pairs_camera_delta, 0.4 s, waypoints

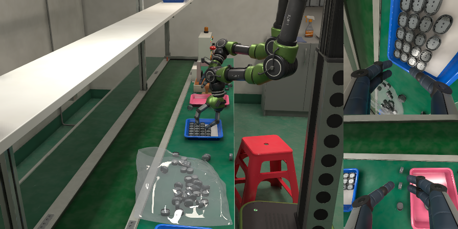R 173 -168 2099, -51 80 32, 2 -36 93, 26, tips 0 -22 145, 12 21 147, -12 21 147. L 146 44 1766, -51 85 10, 85 49 22, 35, tips 0 27 145, 12 -26 147, -12 -26 146. Base. Camera 749, -2 -93 -36

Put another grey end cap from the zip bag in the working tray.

R: position x=+0 y=+0 z=+0 rotation rx=+0.0 ry=+0.1 rz=+0.0 grip=+1 thumb thumb_x=+0 thumb_y=+0 thumb_z=+0 index index_x=+0 index_y=+0 index_z=+0 middle middle_x=+0 middle_y=+0 middle_z=+0 | L: position x=-56 y=+44 z=-123 rotation rx=+27.9 ry=-31.5 rz=+0.4 thumb thumb_x=+0 thumb_y=+0 thumb_z=+0 index index_x=+0 index_y=+0 index_z=-1 middle middle_x=+0 middle_y=+0 middle_z=+0 | base forward=+0 left=+0 turn_left=+0.0
